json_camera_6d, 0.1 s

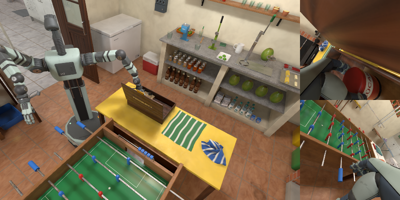R -810 119 1145, -8 70 71, 37 69 -63, 81, tips 13 -10 103, 18 89 104, 3 90 105, -11 90 102. L -90 3 1641, -9 70 71, -64 -59 50, 52, tips 14 -9 105, 20 -73 105, 5 -72 105, -9 -36 47. Base. Camera 1281, 8 -70 -71
{"right": {"position": [-0.810, 0.119, 1.145], "rotation": [0.927, -0.207, 0.312, 0.365, 0.685, -0.630], "gripper": 0.081, "thumb": [0.013, -0.010, 0.103], "index": [0.018, 0.089, 0.104], "middle": [0.003, 0.090, 0.105], "ring": [-0.011, 0.090, 0.102]}, "left": {"position": [-0.090, 0.003, 1.641], "rotation": [-0.765, 0.411, -0.497, -0.639, -0.587, 0.498], "gripper": 0.052, "thumb": [0.014, -0.009, 0.105], "index": [0.020, -0.073, 0.105], "middle": [0.005, -0.072, 0.105], "ring": [-0.009, -0.036, 0.047]}, "base": [0.000, 0.000, 0.000]}

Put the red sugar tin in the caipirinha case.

{"right": {"position": [-0.810, 0.119, 1.145], "rotation": [0.927, -0.208, 0.311, 0.365, 0.685, -0.630], "gripper": 0.081, "thumb": [0.013, -0.010, 0.103], "index": [0.018, 0.089, 0.104], "middle": [0.003, 0.090, 0.105], "ring": [-0.011, 0.090, 0.102]}, "left": {"position": [-0.091, 0.006, 1.645], "rotation": [-0.765, 0.411, -0.497, -0.638, -0.587, 0.498], "gripper": 0.037, "thumb": [0.015, -0.036, 0.100], "index": [0.018, -0.058, 0.105], "middle": [0.006, -0.058, 0.103], "ring": [-0.009, -0.036, 0.047]}, "base": [0.000, 0.000, 0.000]}
